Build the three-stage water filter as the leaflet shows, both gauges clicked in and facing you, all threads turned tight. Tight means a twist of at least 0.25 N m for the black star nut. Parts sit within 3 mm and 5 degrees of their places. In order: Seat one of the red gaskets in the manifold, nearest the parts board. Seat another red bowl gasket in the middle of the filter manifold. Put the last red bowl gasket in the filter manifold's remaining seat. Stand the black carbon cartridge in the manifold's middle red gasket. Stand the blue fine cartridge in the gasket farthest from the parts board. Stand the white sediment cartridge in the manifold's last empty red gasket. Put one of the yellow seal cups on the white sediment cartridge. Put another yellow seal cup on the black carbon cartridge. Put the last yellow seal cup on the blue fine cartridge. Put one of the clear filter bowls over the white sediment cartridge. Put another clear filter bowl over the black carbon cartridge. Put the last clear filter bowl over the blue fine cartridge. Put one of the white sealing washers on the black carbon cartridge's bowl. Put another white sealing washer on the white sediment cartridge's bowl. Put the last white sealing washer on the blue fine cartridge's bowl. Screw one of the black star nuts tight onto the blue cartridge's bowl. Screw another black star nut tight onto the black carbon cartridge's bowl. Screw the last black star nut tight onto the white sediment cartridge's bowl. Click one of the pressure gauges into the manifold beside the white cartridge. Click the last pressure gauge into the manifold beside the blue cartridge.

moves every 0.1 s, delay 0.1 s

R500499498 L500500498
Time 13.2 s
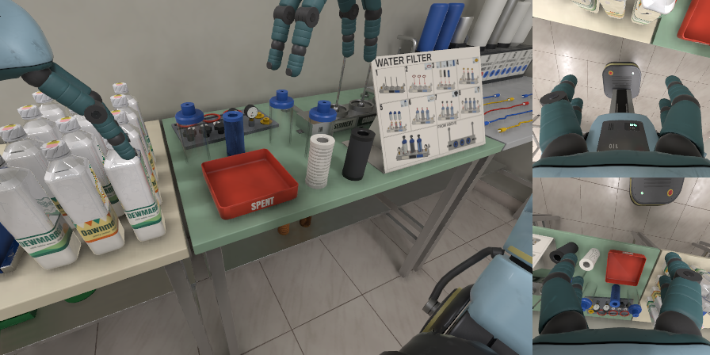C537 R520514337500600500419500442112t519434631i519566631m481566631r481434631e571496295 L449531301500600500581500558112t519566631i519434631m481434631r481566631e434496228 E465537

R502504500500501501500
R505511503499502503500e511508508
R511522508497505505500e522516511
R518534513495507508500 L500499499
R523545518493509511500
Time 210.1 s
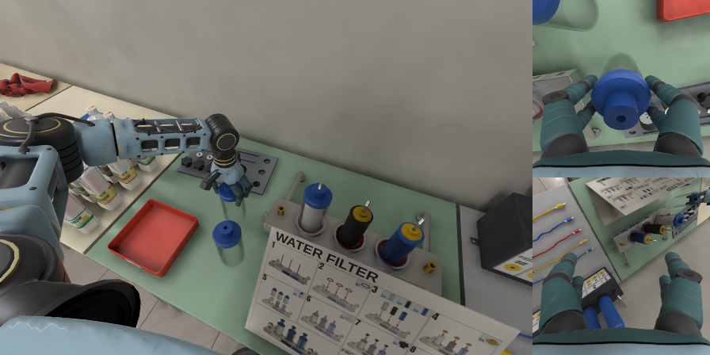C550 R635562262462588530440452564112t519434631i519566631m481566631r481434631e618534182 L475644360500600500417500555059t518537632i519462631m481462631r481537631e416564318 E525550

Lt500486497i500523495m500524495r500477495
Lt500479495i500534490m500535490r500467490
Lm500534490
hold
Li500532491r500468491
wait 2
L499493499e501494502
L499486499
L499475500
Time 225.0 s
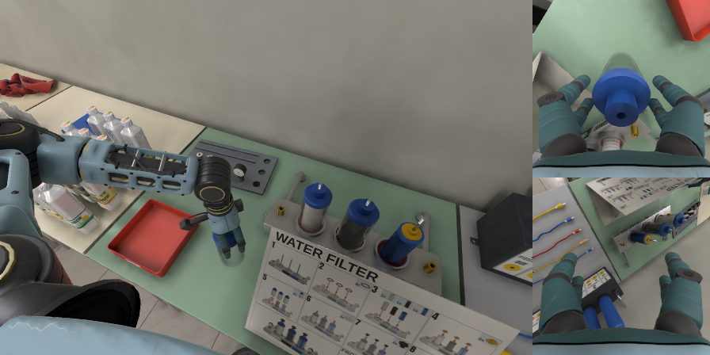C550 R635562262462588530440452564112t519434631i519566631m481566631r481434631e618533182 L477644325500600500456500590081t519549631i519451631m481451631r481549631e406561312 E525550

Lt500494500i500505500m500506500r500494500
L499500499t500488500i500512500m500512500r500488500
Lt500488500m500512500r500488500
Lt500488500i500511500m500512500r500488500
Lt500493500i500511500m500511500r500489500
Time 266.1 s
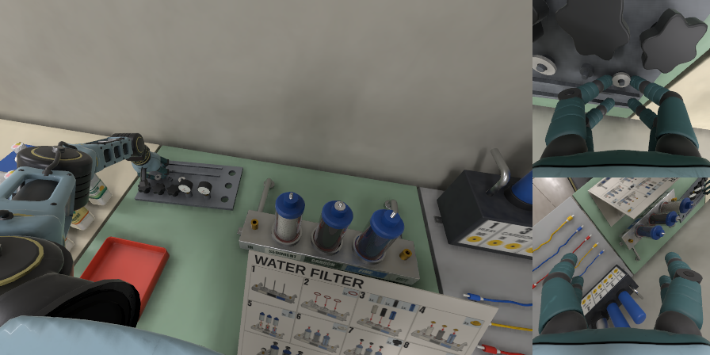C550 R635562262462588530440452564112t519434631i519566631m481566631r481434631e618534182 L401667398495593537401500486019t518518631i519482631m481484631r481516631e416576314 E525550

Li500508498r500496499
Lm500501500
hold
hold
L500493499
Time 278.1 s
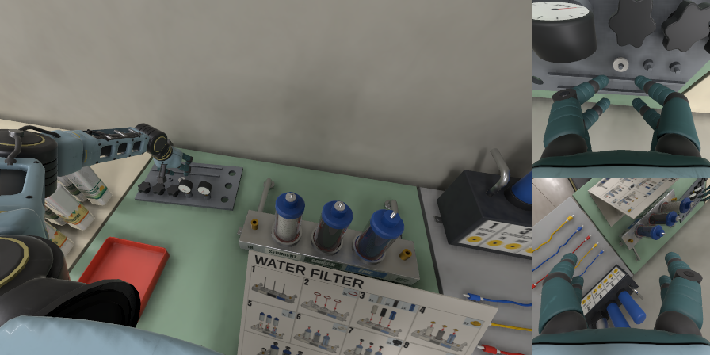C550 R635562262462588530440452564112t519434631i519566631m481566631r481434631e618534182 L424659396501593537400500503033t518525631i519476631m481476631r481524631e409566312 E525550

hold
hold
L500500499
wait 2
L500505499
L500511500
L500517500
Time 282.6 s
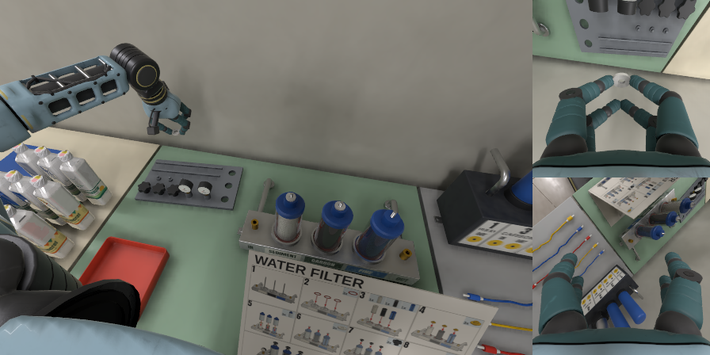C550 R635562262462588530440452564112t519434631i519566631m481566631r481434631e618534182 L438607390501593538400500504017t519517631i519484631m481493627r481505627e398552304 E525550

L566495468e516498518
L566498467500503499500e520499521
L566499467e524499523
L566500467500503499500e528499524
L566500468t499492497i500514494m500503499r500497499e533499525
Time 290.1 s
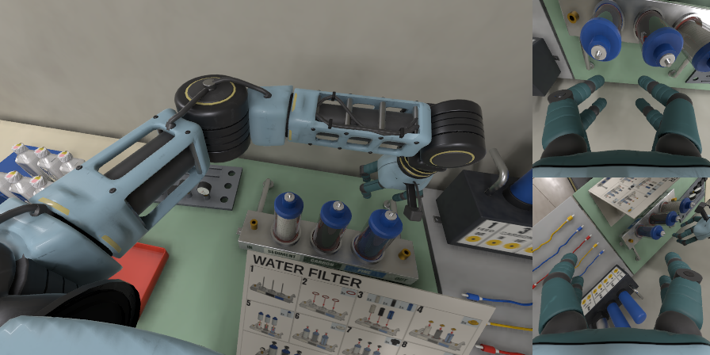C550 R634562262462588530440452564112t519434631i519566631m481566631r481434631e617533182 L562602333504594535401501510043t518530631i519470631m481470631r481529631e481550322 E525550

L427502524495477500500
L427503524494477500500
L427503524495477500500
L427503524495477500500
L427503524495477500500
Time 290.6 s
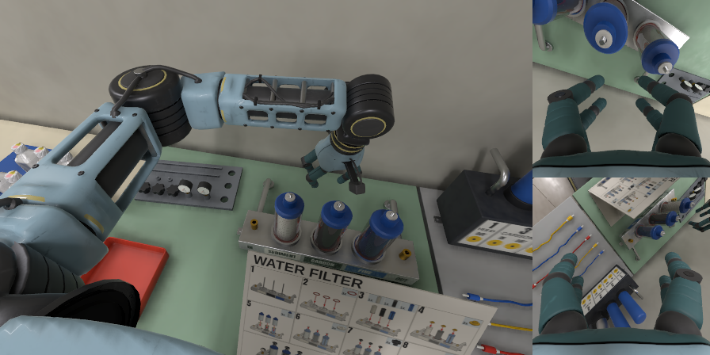C550 R635562262462588530440452564112t519434631i519566631m481566631r481434631e617533181 L531603343495596527403501476043t518530631i519470631m481470631r481530631e457551329 E525550

L427503524495477499500e441501497
L427503524495477498500
L427503524495477498500
L427503524495477498500
L427503524495477498500
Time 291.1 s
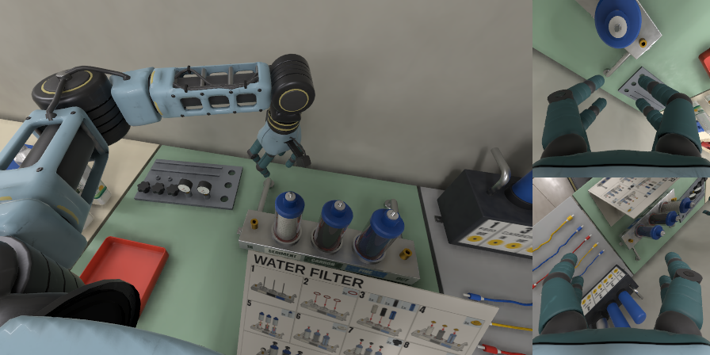C550 R635561262462588530440452564112t519434631i519566631m481566631r481434631e617534182 L503603352490598518415501447043t518530631i519470631m481470631r481530631e433552327 E525550

L427503524496477497500
L427503524496477497500e455498477
L427503524497477497500
L428503524497478497500
L428503524497478497500
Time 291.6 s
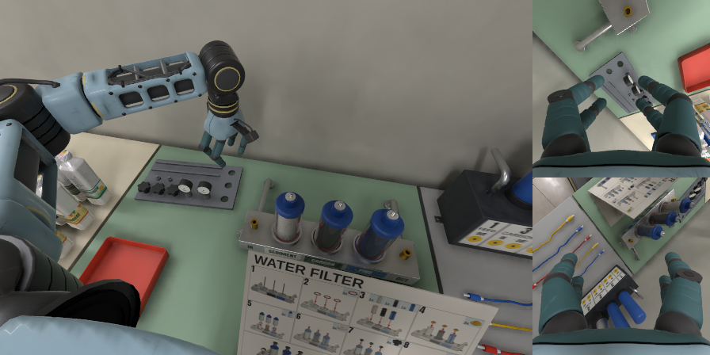C550 R635562262462588530440452564112t519434631i519566631m481566631r481434631e618533182 L476604361491599509434501425043t518530631i519470631m481470631r481530631e413552318 E525550

L428503523497478496500
L428503523498478496500
L429507523499478496500
L431514522499478496500
L437527520499480496500
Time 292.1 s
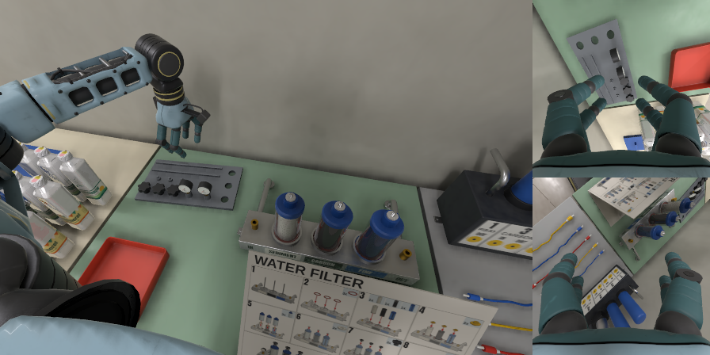C550 R635562262462588530440452564112t519434631i519566631m481566631r481434631e618534182 L445607371495600502463500407043t518530631i519470631m481470631r481530631e402553308 E525550

L444540518499483497500
L457553514500487498500
L469563510500490499500
L481569505e509514508
L490572502501497500500e513516511
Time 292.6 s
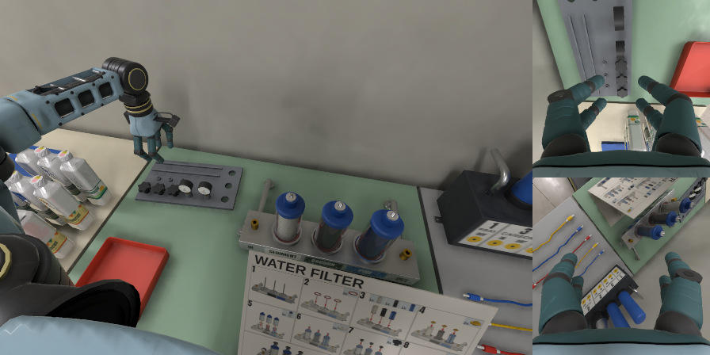C550 R635562262462588530440452564112t519434631i519566631m481566631r481434631e618534182 L423623378500600499486499401043t518530631i519470631m481470631r481530631e400556306 E525550

L496570500
L499565499
L501553499
L502540499
L502524498
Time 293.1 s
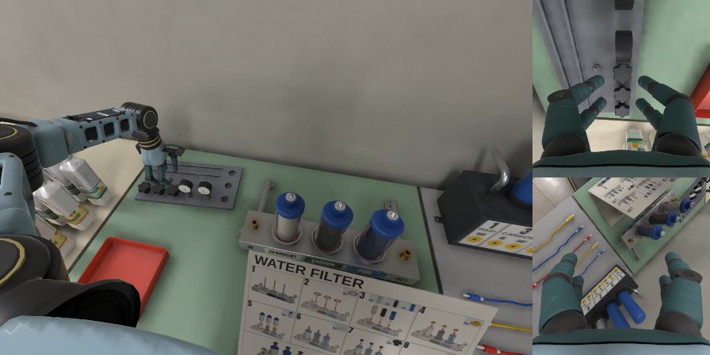C550 R635562262462588530440452564112t519434631i519566631m481566631r481434631e618534182 L420650379500600500489500401043t518530631i519470631m481470631r481530631e406563311 E525550

hold
hold
hold
hold
hold
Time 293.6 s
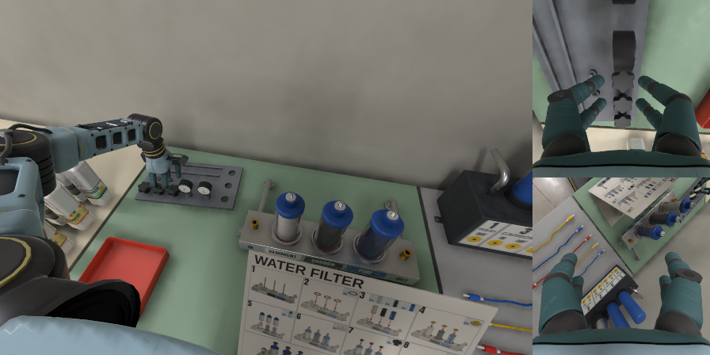C550 R635562262462588530440452564112t519434631i519566631m481566631r481434631e618534182 L421656379500600500488500401043t518530631i519470631m481470631r481530631e408566312 E525550

hold
hold
L501500499
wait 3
L500499499
hold
hold
L499505498500498500500
L498511497500496500500
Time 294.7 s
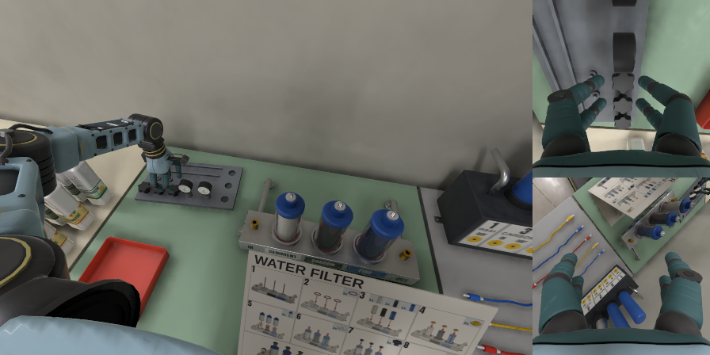C550 R635562262462588530440452564112t519434631i519566631m481566631r481434631e618534182 L421656379500600500488500401043t518530631i519470631m481470631r481530631e408566312 E525550

L498518496
L498520497500497500500
L499519498
L499515499
L500509499
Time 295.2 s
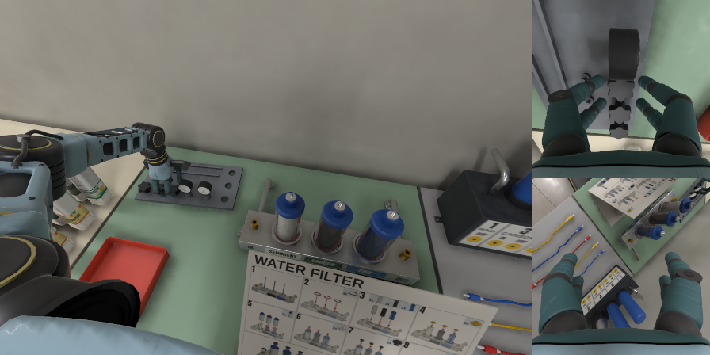C550 R635562262462588530440452564112t519434631i519566631m481566631r481434631e618534182 L421663378500600500493500400043t518530631i519470631m481470631r481530631e410569312 E525550

hold
hold
Lt500494500i500506500m500506500r500494500
Lt500488500i500512500m500512500r500488500
Lt500488500i500512500m500512500r500488500
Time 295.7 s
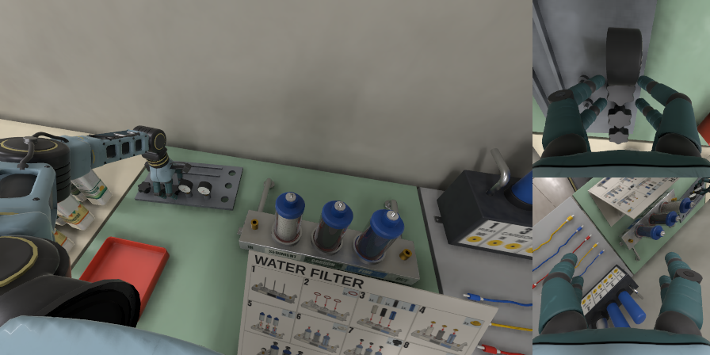C550 R635562262462588530440452564112t519434631i519566631m481566631r481434631e618534182 L421665378500600500493500400042t518529631i519471631m481471631r481529631e411570313 E525550

Lt500490500i500511500m500511500r500489500
Lt500498499i500504499m500504499r500496499
Lt500495497i500509496m500510496r500491496
Lt500491495i500515493m500516493r500485493
hold
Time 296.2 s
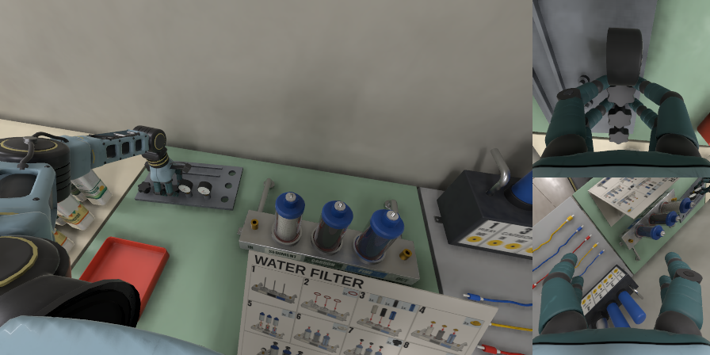C550 R635562262462588530440452564112t519434631i519566631m481566631r481434631e618534182 L421665378500600500493500400020t518518630i519482631m481482631r481518630e411570313 E525550

Lt500489496i500516494m500517493r500484494
hold
hold
L500493499i500516494m500517493r500485494
L500486499t499489497
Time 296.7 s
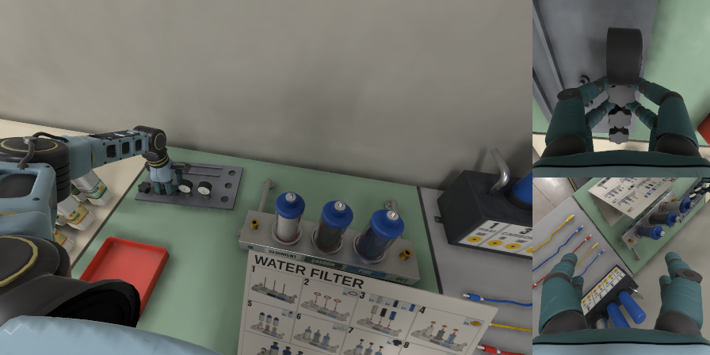C550 R635562262462588530440452564112t519434631i519566631m481566631r481434631e618534182 L421665378500600500493500400017t519516629i519483630m481484630r481516629e411570313 E525550

L499473499
L499462499
L499448499
L500437499
L500430499
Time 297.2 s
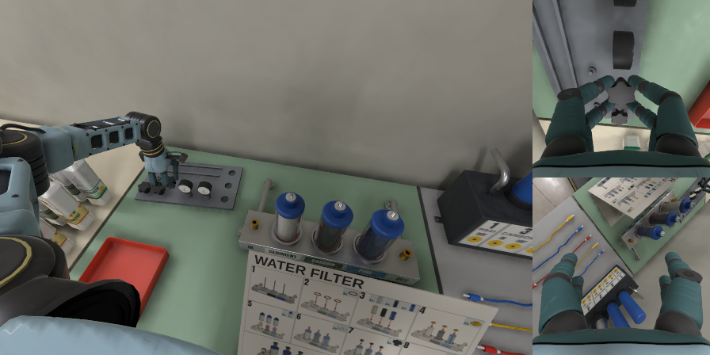C550 R635562262462588530440452564112t519434631i519566631m481566631r481434631e618534181 L421651378500600500493500400017t519516630i519483630m481484630r481516629e406565310 E525550

L500426499
L500425499
L502425498
L507426496500498500500
L515429493500496500500e496484498
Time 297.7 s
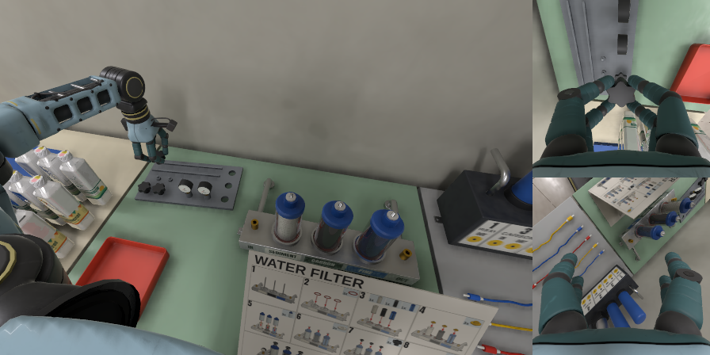C550 R635562262462588530440452564112t519434631i519566631m481566631r481434631e618534182 L421622378500600501493501400016t519516630i519483630m481484630r481516629e399556305 E525550

L527435488499493500500
L539443484499491500500
L552456480499489500500
L561469477499487500500
L567482475499485499500
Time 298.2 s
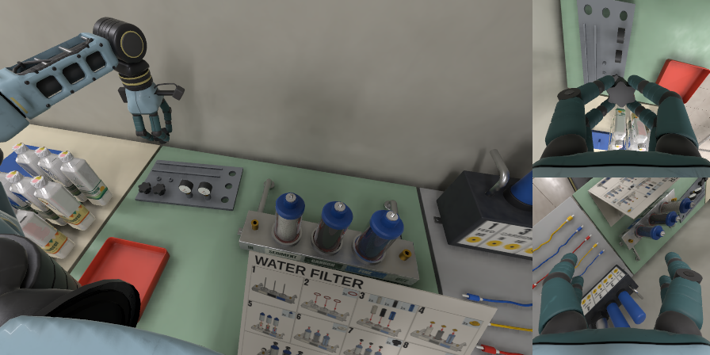C550 R635563262462588530440452564112t519434631i519566631m481566631r481434631e618534182 L435599373500600501504501400016t519516630i519483630m481484630r481515629e399552305 E525550

Re500501501 L569491474499484499500e517498517
L570497473500484499500e521497519
L570499473500484500500
L570499472500484500500
L571500472499484499500
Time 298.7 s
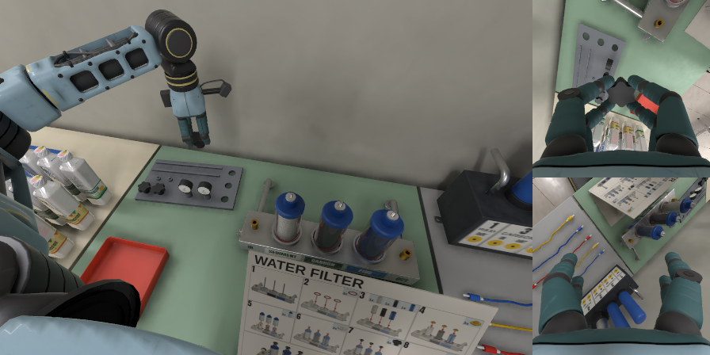C550 R635562262462588530440452564112t519434631i519566631m481566631r481434631e618533182 L463595363499600501526501403016t519516630i519484630m481484630r481515629e405550312 E525550

L570500473499484499500
L570500473499485499500
L569500473500485499500
L569499473500485499500e550499522
L569499473500484499500e553497517
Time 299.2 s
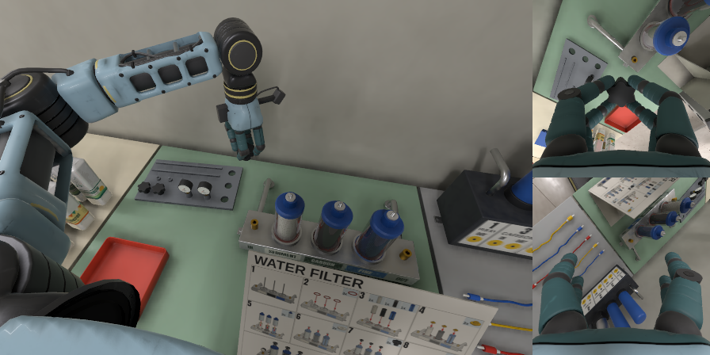C550 R635562262462588530440452564112t519434631i519566631m481566631r481434631e617533181 L489595354499600500544500410016t519516630i519484630m481484630r481515629e420551322 E525550

L569499473500484499500e556495515
L569500473500484499500
L569499474500484499500
L569500474500484499500
L568500474500484499500
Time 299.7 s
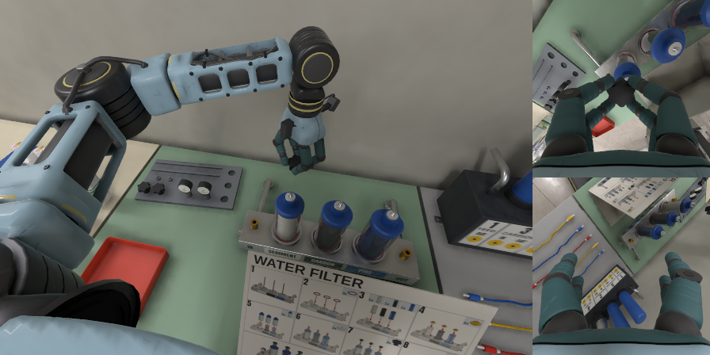C550 R635562262462588530440452564112t519434631i519566631m481566631r481434631e617533181 L520595343499600500565500424016t519516630i519484630m481484630r481515629e443549329 E525550

L568500473501485499500
L568499473501485499500
L568499473501484499500e568495480
Re502502502 L568499474500484499500e568494473
L565499476500485499500e567494467
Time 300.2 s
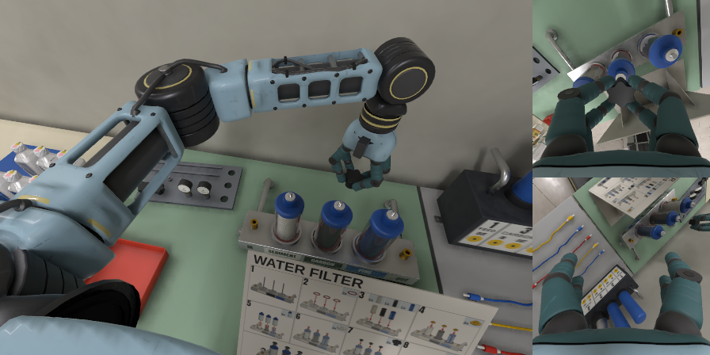C550 R635561262462588530440452564112t519434631i519566631m481566631r481434631e617532181 L549595333499600500580501440016t519516630i519484630m481484630r481515629e471548326 E525550

Re501499501 L559499477500487499500e561495464
L547500481501489499500
L534499486501492498500
L519499492501495498500
hold
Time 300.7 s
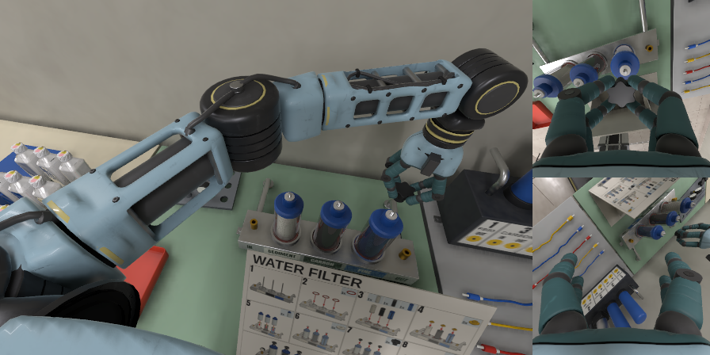C550 R634562262462588530440452564112t519434631i519566631m481566631r481434631e616533182 L570595326499600499589500454016t519516630i519484630m481484630r481515629e493547313 E525550

hold
hold
hold
hold
hold
hold
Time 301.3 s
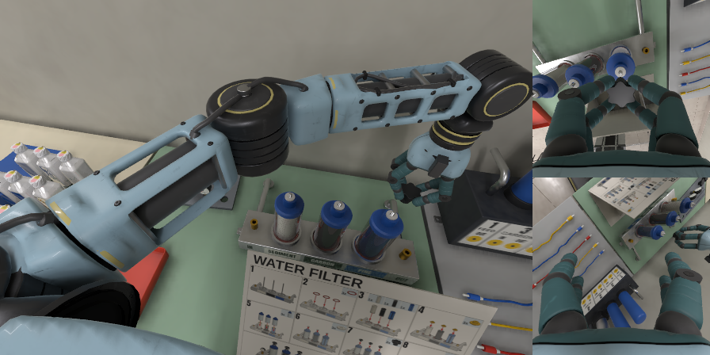C550 R634562262462588530440452564112t519434631i519566631m481566631r481434631e617533182 L572595325500600500589500455016t519516630i519484630m481484630r481515629e496547311 E525550

L497499500
L496499500
hold
hold
L498499499
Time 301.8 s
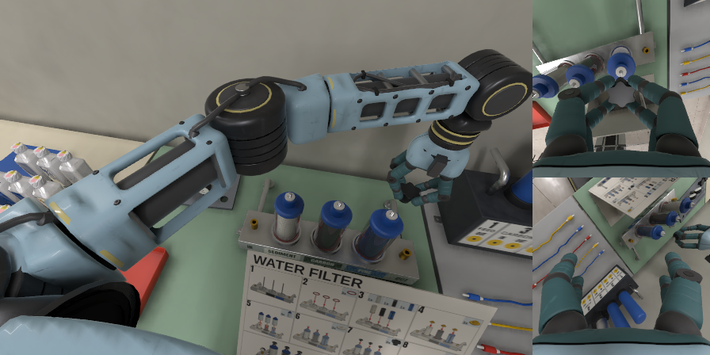C550 R634562262462588530440452564112t519434631i519566631m481566631r481434631e617533182 L571595326500600500589500455016t519516630i519484630m481484630r481515629e495547312 E525550

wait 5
L498506499
L498515499
L498525499
L497530499
L498528500
